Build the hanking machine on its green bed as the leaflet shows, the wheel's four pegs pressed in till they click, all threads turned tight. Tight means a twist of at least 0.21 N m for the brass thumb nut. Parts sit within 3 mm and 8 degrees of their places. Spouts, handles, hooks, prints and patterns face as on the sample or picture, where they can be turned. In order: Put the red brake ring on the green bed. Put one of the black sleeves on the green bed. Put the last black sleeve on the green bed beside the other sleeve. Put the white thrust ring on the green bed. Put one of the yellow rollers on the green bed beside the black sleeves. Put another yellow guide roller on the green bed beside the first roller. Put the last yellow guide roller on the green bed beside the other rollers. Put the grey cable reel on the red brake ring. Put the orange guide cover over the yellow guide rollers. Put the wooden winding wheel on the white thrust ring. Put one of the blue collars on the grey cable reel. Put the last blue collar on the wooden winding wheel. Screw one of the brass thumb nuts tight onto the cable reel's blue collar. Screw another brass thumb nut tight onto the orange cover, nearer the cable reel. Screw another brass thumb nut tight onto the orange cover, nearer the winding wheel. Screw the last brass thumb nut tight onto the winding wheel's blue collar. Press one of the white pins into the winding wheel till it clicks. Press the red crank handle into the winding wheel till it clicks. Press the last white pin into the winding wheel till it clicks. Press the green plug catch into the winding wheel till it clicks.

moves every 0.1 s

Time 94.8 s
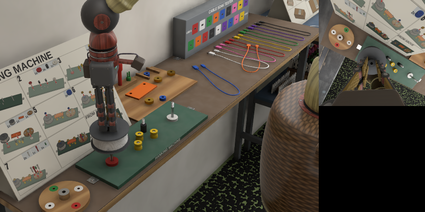C530 R469654496500600506507494600024e553523505

hold
hold
R501500501497500500500
R501503502495500500500
R501507502
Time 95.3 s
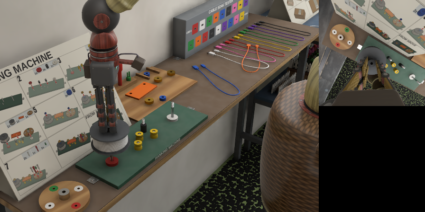C530 R469656496500600501507499600024e553523506

R501511501
R502517501500500501500
R502521501
R502520501
R501516501
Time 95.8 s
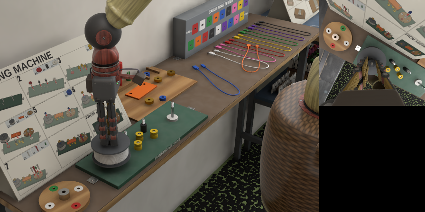C530 R469666496499600501507499600023e549527506

R501511500
R501508500500500500510
hold
R502500500
Re489499498
